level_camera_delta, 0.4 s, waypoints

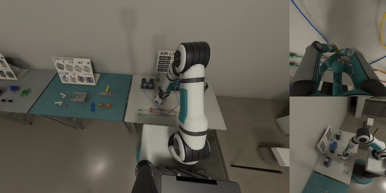R 145 865 456, -4 98 18, 69 15 -71, 26, tips 0 -23 145, 11 0 145, -10 -14 110, 13 -19 86, -10 1 144. Base. Camera 940, 0 86 51, 100 0 0

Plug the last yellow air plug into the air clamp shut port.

R485500515504502497502t500499501i487501492m497497490r499502507l514501492 B500500500
